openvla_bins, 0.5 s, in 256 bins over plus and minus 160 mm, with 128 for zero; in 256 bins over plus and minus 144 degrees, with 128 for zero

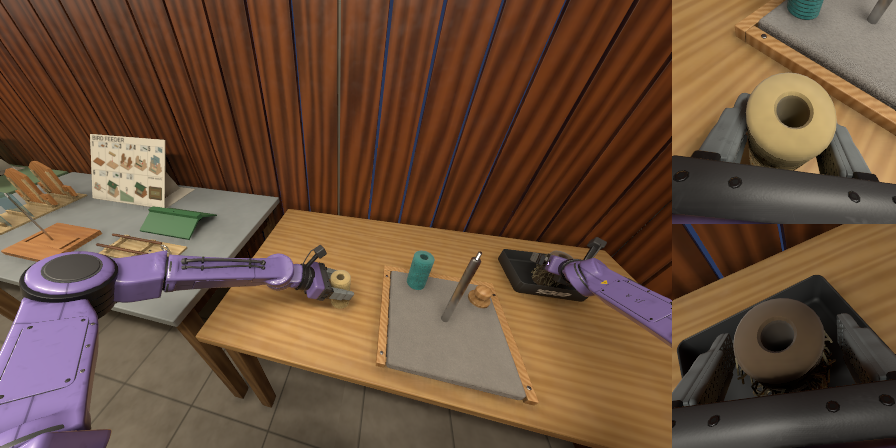R 704 127 722, 45 -1 89, 85 32 -43, 94. L 26 183 663, 82 30 49, 25 59 -77, 59. Base. Camera 624, 0 -79 -61

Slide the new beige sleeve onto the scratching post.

102 119 70 128 128 128 255 131 77 88 128 128 128 132 128 128 128
